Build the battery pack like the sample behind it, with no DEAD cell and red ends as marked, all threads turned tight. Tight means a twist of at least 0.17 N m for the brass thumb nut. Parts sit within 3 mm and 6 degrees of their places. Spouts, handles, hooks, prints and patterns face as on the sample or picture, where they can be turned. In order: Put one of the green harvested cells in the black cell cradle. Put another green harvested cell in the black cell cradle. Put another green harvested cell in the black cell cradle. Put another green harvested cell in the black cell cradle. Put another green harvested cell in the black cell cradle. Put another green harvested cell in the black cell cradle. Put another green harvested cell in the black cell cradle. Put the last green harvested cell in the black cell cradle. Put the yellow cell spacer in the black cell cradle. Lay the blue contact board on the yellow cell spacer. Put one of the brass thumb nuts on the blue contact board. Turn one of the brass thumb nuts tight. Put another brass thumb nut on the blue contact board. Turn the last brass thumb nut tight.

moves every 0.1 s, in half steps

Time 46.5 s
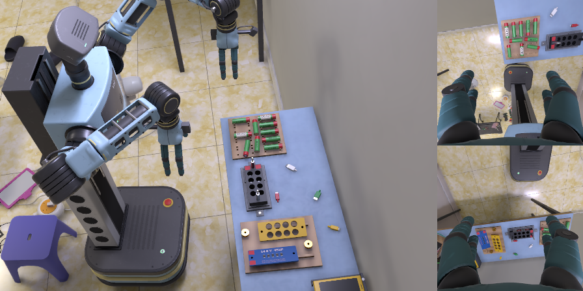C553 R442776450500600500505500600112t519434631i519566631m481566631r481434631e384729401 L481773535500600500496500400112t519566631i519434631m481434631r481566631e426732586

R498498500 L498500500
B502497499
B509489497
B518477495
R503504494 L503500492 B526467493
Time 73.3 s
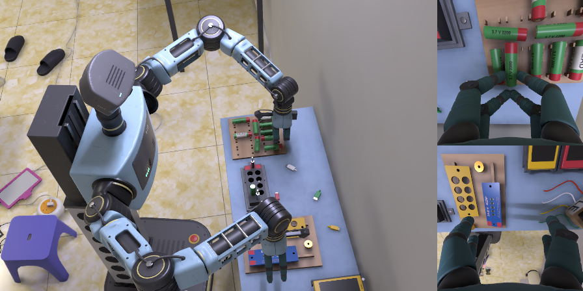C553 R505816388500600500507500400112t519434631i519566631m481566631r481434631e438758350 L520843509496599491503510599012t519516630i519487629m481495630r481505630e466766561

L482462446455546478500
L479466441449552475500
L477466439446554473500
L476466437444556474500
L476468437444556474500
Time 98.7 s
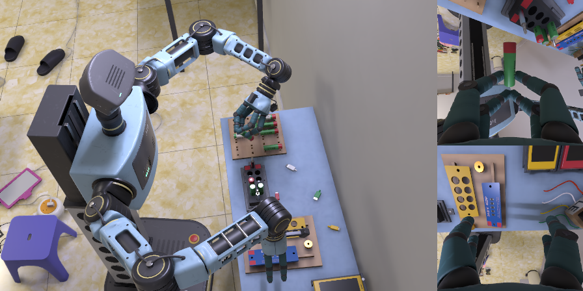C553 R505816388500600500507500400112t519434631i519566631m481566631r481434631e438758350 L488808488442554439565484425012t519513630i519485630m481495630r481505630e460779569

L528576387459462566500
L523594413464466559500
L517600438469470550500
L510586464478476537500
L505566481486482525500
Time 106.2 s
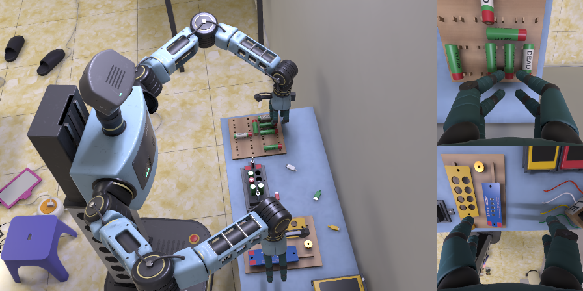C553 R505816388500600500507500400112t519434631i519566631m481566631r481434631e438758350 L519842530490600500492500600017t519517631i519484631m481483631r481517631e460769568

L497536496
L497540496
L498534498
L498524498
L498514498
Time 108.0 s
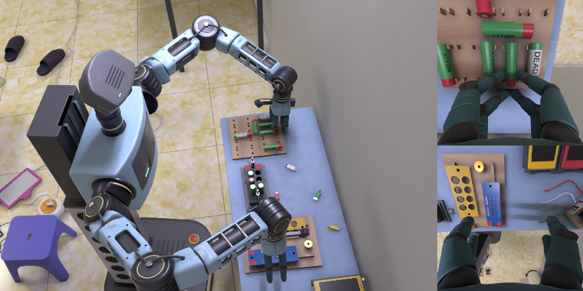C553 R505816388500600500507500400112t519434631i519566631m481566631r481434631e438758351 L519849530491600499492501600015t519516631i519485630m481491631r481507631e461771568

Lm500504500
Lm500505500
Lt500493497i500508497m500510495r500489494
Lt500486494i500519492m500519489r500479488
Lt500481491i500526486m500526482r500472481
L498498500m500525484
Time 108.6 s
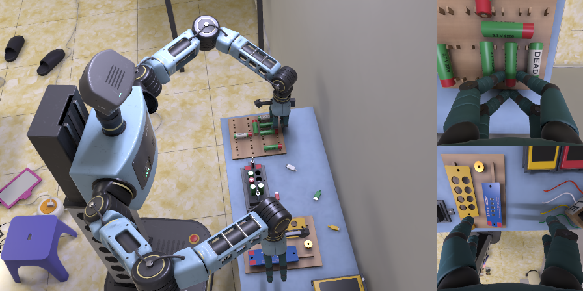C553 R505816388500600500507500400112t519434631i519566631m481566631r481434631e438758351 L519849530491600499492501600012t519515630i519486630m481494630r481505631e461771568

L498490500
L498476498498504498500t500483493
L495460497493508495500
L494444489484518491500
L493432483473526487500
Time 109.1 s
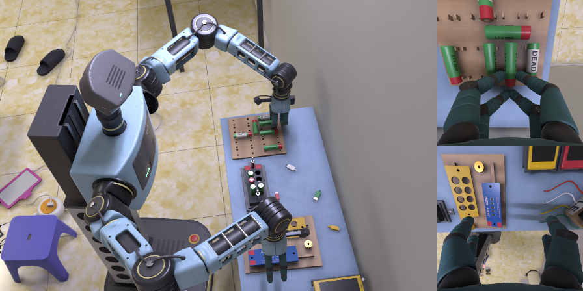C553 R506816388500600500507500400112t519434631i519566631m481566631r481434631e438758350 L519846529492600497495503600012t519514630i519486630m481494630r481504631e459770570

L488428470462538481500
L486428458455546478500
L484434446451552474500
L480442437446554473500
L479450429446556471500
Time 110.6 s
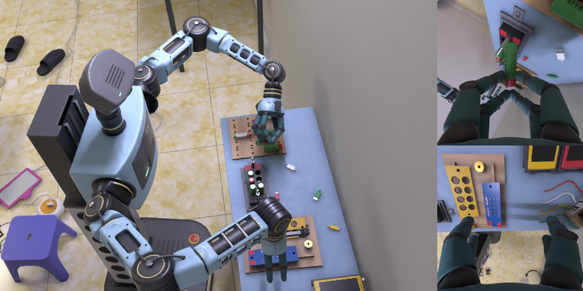C553 R505816388500600500507500400112t519434631i519566631m481566631r481434631e438758350 L508820488483551416587548511012t519514630i519486630m481494630r481504631e453779575

L477498419442554472500
L475502419442554472500
L475508419444556472500
L478516423444554472500
L479524427446552473500
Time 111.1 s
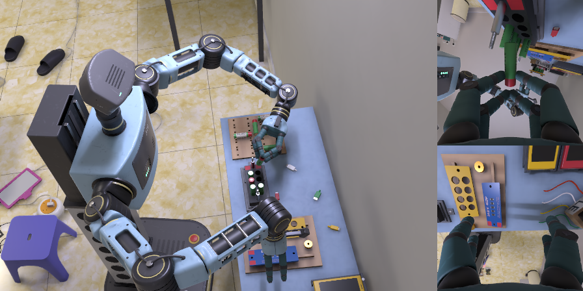C553 R505816388500600500507500400112t519434631i519566631m481566631r481434631e438758350 L504820474459526413590529467012t519514630i519486630m481494630r481504631e465790562

L481530438451546476500
L483532450460540479500
L488528466471530485500
L490522479480520489500
L494514491
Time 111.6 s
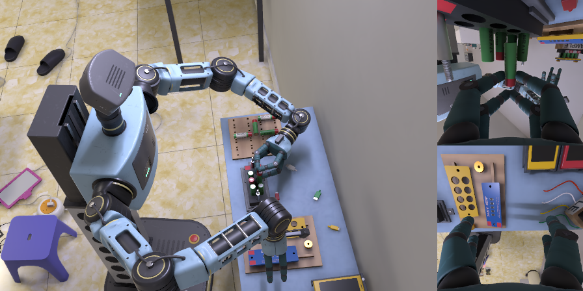C553 R505816388500600500507500400112t519434631i519566631m481566631r481434631e438758350 L500826464437509423578502437012t519514630i519486630m481494630r481504631e472799545

hold
Li500526486
L498500500
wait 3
L498500502t500487495i500522489m500520488r500478487
L498504502t500490497i500518492m500516491r500482490
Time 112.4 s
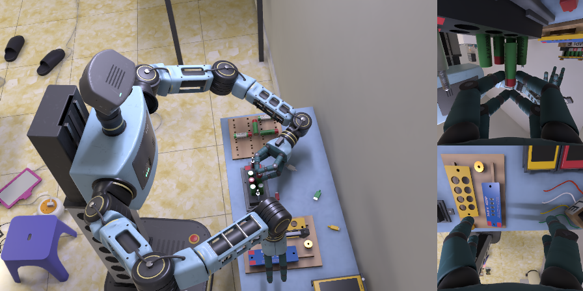C553 R505816388500600500507500400112t519434631i519566631m481566631r481434631e438758350 L500827463436508424576500435012t519514630i519486630m481494630r481504631e473800543

L500508502t500491497i500516493m500514492r500484491
L500512502500500502500t500492498i500514495m500512494r500486493
L500512502t500493497i500512495m500511494r500488493
L498514500t500493498i500511496m500510495r500489494
L498514500
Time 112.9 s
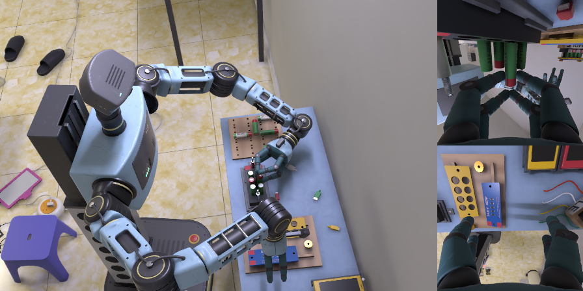C553 R505816388500600500507500400112t519434631i519566631m481566631r481434631e438758350 L501829463436508424576501436013t519515631i519486630m481493630r481505631e473801542

L496514501t500494498i500510496m500509496r500490495
L498514500
L498514500
L498514500503500495500i500509496m500508496
L496514501507500493500
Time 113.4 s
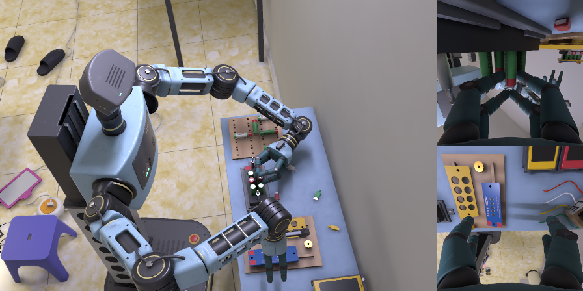C553 R505816388500600500507500400112t519434631i519566631m481566631r481434631e438758350 L501832463436508424576501435013t519516631i519486630m481493630r481505631e473802540

L496512499510500490500r500491495
L496510499510500490500r500491496
L496508499509500492500t500495499i500509497
hold
hold
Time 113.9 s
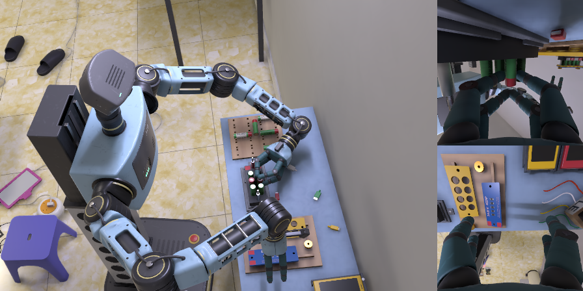C553 R505816388500600500507500400112t519434631i519566631m481566631r481434631e438758350 L500834463436516425576501435014t519516631i519486630m481493630r481505631e473801541

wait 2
Lt500497499i500504498m500504498r500495498
Lt500500499i500500499m500501500r500500499
Lt500502500i500498500m500498500r500502500
Lt500503500i500497500m500497500r500503500
hold
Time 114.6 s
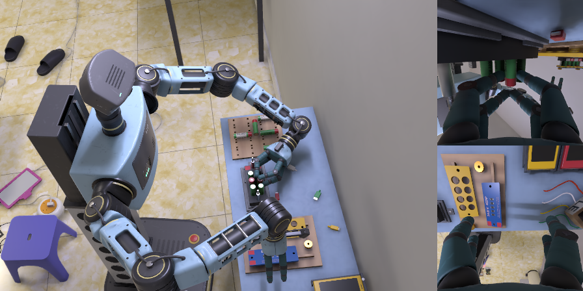C553 R505816388500600500507500400112t519434631i519566631m481566631r481434631e438758350 L500835463436516425576501435017t519518631i519484630m481491630r481507631e473801542

Lt500502500
Lt500498500i500500501m500494500r500509500
Li500502501
Li500501501m500495501
hold
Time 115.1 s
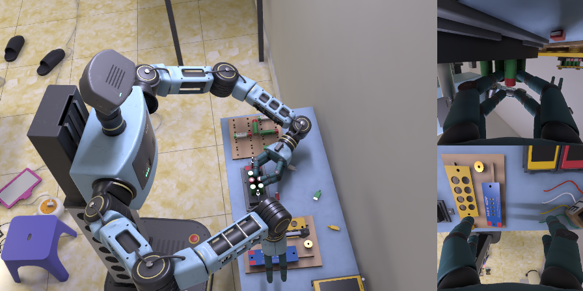C553 R505816388500600500507500400112t519434631i519566631m481566631r481434631e438758350 L500835463436516425576501435017t519517631i519483631m481485630r481515631e473801542

hold
Lm500499500
hold
L498496502500498500500
L498488502505494503500
L498474502511488506500e499476529
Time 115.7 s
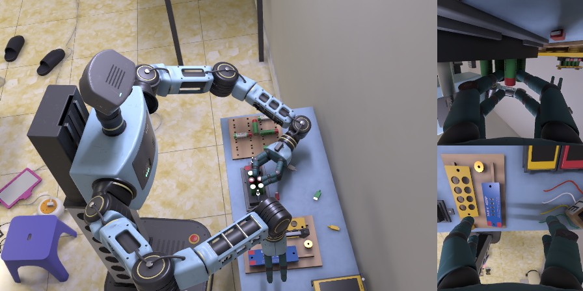C553 R505816388500600500507500400112t519434631i519566631m481566631r481434631e438758350 L500834463437516424577501436017t519517631i519483631m481484631r481516631e473801542

L499450504520478511500
L501428508531466515500
L503406518540454521500
L505392528547446524500
L509388539552442527500
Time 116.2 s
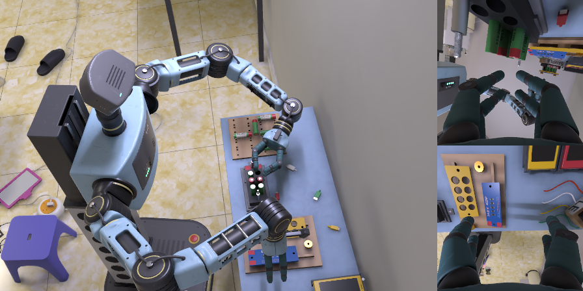C553 R505816388500600500507500400112t519434631i519566631m481566631r481434631e438758350 L502821465453528416588521457017t519517631i519483631m481484631r481516631e469789557

L514392552552440527500
L518404566552440527500
L523418579552438529500
L527434591554438529500
L528452601554438529500
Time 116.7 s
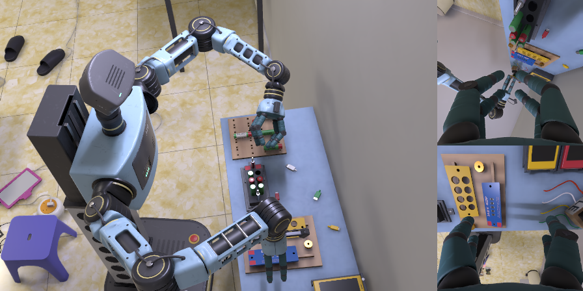C553 R505816388500600500507500400112t519434631i519566631m481566631r481434631e438758350 L506804478480552417589544507017t519517631i519483631m481484631r481516631e457773571

L532474608554440529500
L533494612554440529500e465462521
L533518612554440529500
L532538608556438528500
L531558602556438528500
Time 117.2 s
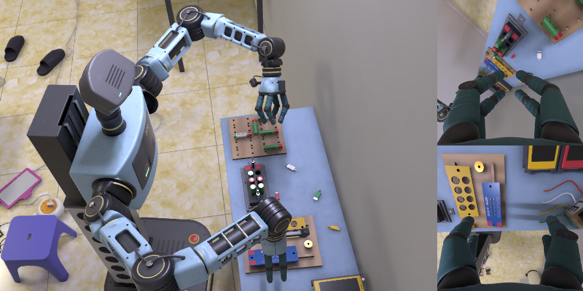C553 R505816388500600500507500400112t519434631i519566631m481566631r481434631e438758350 L513804499498577436567548556017t519517631i519483631m481484631r481516631e450766576

L527574595558438528500
L526588585558438528500
L521600573558440528500
L517610560558440528500
L513616548556440526500e553488454
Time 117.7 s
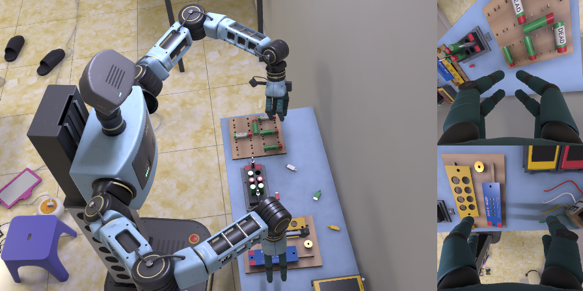C553 R505816388500600500507500400112t519434631i519566631m481566631r481434631e438758350 L518821516501595469529530591017t519517631i519483631m481484631r481516631e453765574

L508614535553444525500
L507602527547450522500
L503580518537462516500
L500556510526474511500
L499532504515484505500
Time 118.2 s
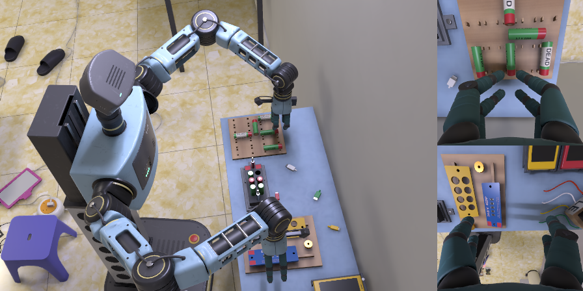C553 R506816388500600500507500400112t519434631i519566631m481566631r481434631e438758350 L520838521493600495497505600017t519517631i519483631m481484631r481516631e462764565

L498516502509492503500
hold
hold
hold
hold
hold
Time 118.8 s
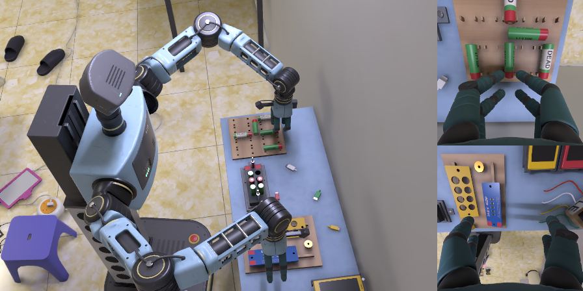C553 R505816388500600500507500400112t519434631i519566631m481566631r481434631e438758350 L520842522491600500492500600017t519517631i519483631m481484631r481516631e464764563

L496510499
L495524497498500502500
L495536495
L495542497
L498536498
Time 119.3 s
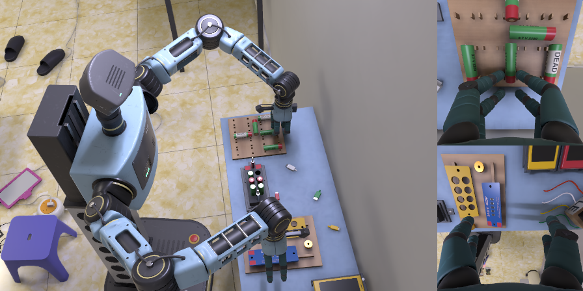C553 R505816388500600500507500400112t519434631i519566631m481566631r481434631e438758350 L520847521490600499492500600017t519517631i519483631m481484631r481516631e465766563

L496526499
L498514498
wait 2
Lm500499501r500500501
hold
Lm500498501
Li500505500m500503501r500496501
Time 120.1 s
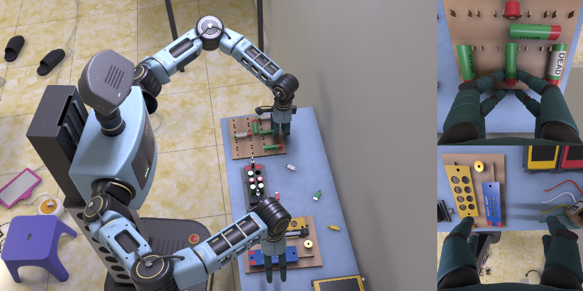C553 R505816388500600500507500400112t519434631i519566631m481566631r481434631e438758351 L520848521491600499492500600017t519517631i519483631m481484631r481517631e465767562

Lm500504501
Li500505500
Li500500499m500505500r500495500
Lm500506500r500494500
Li500499499m500506499r500493499
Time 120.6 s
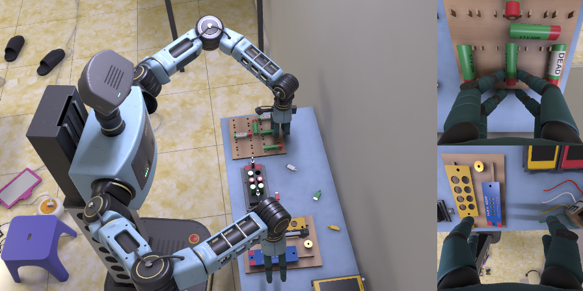C553 R505816388500600500507500400112t519434631i519566631m481566631r481434631e438758351 L520848521491600499492500600016t519518632i519485631m481488631r481517632e465767562

Lm500506500
Lm500506499
Lm500505500
Lt500496499i500505499m500505498r500495498
Lt500488496i500516494m500513493r500484494
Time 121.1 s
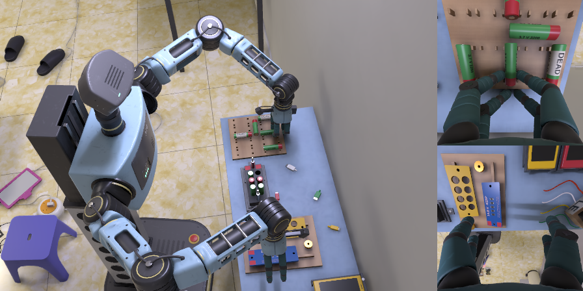C553 R505816388500600500507500400112t519434631i519566631m481566631r481434631e438758351 L520848521491600500492500600015t519516631i519485631m481495630r481513630e465767562

Lt500482492i500525488m500522486r500475487
Lt500481491i500527485m500522485r500476487
L496500499i500528485r500477487
L496492499498502500500
L496476499496506499500
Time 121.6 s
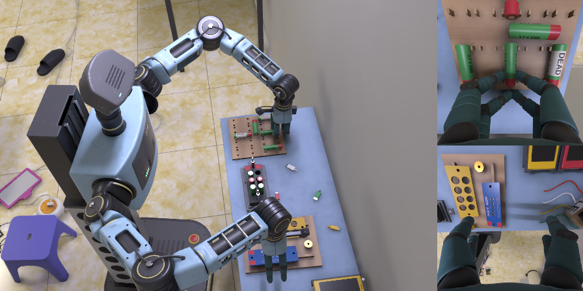C553 R506816388500600500507500400112t519434631i519566631m481566631r481434631e438758351 L520849521491600499493500600012t519514630i519486630m481498628r481509629e465767562

L496456499489510496500
L495434495480520489500
L492420491470530483500
L489410486460542479500
L486406478451550476500
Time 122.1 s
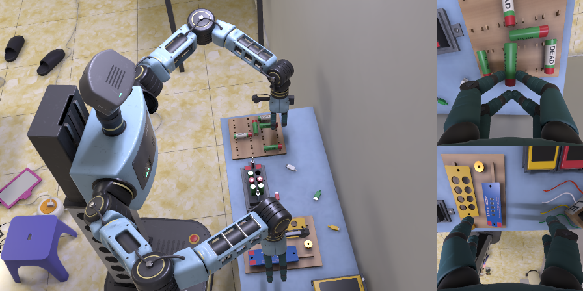C553 R505816388500600500507500400112t519434631i519566631m481566631r481434631e438758350 L519835519498599483511517598012t519514630i519486630m481498628r481509629e459766569

L480404471446554473500
L477408464444556472500
L472412456442558470500
L468418449442558470500
L465424443442558470500
